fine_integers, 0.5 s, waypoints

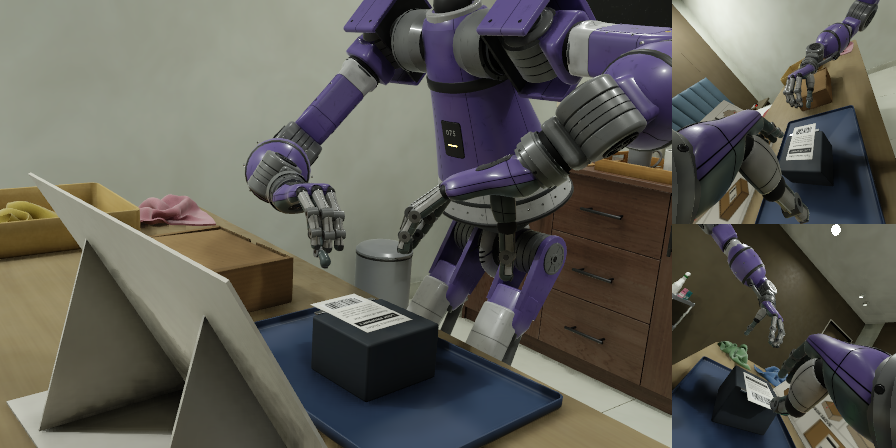R 477 213 135, 16 69 -70, 16 69 71, 30, tips 15 24 125, 21 69 125, 4 69 125, -12 70 121. L 438 421 178, 10 -15 -98, -57 80 -17, 96, tips 15 12 123, 21 -105 124, 4 -106 125, -12 -107 121. Base. Camera 1023 987 417, -57 -79 -25, -82 57 4
47722,21324,13509,3177,28038,11679,3012,1501,2397,12484,2106,6892,12526,392,6926,12538,-1240,7013,12116,43806,42128,17824,-9331,29386,-2608,9600,1480,1189,12277,2112,-10546,12431,428,-10621,12521,-1228,-10690,12125,0,0,0

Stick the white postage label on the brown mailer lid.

48964,26634,8609,3387,27990,11676,2994,1499,2395,12487,2103,6852,12550,392,6921,12541,-1243,7007,12120,43812,42139,17810,-9331,29388,-2610,9600,1483,1206,12272,2107,-10531,12459,428,-10603,12524,-1227,-10708,12120,-1,-2,1
